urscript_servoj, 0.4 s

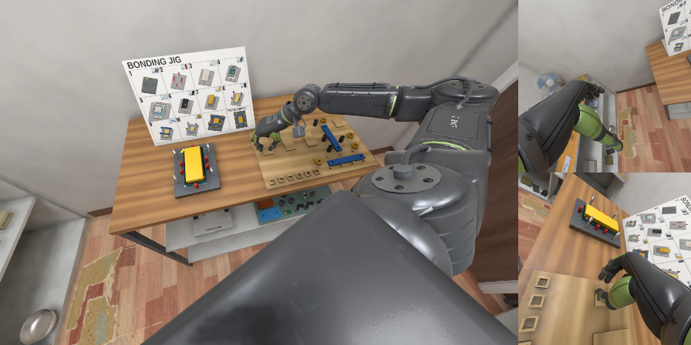R joints 51 81 -68 110 94 -42 -26, 419 -326 77, 1 -1 -100, 69 73 0, 18, tips 16 32 123, 23 65 125, 6 65 124, -10 40 65, -21 39 59. L joints 126 70 -74 100 92 -105 31, 402 369 478, 0 0 -100, -100 0 0, 96, tips 15 12 123, 21 -106 124, 4 -106 125, -13 -107 122, -28 -104 102. Torso joints 424. Base. Head -37 56. Camera 78 -42 580, 45 -33 -83, -60 -80 0
servoj([0.8851, 1.4147, -1.1809, 1.9130, 1.6460, -0.7274, -0.4607]) # right
rq_move(208) # right
set_thumb([0.016, 0.032, 0.123]) # right
set_index([0.023, 0.065, 0.125]) # right
set_middle([0.006, 0.065, 0.124]) # right
set_ring([-0.010, 0.040, 0.065]) # right
set_little([-0.021, 0.039, 0.059]) # right
servoj([2.1917, 1.2221, -1.2834, 1.7505, 1.6115, -1.8335, 0.5332]) # left
rq_move(0) # left
set_thumb([0.015, 0.012, 0.123]) # left
set_index([0.021, -0.106, 0.124]) # left
set_middle([0.004, -0.106, 0.125]) # left
set_ring([-0.013, -0.107, 0.122]) # left
set_little([-0.028, -0.104, 0.102]) # left
set_torso([0.424])
set_base([0.000, 0.000, 0.0000])
set_head([-0.6376, 0.9814])

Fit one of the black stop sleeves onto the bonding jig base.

servoj([0.7875, 1.6663, -1.2163, 1.8797, 1.9629, -0.5899, -0.7366]) # right
rq_move(182) # right
set_thumb([0.015, 0.026, 0.124]) # right
set_index([0.024, 0.068, 0.125]) # right
set_middle([0.006, 0.068, 0.125]) # right
set_ring([-0.010, 0.040, 0.066]) # right
set_little([-0.021, 0.039, 0.060]) # right
servoj([2.1912, 1.2213, -1.2838, 1.7500, 1.6106, -1.8331, 0.5329]) # left
set_base([0.000, 0.000, 0.0002])
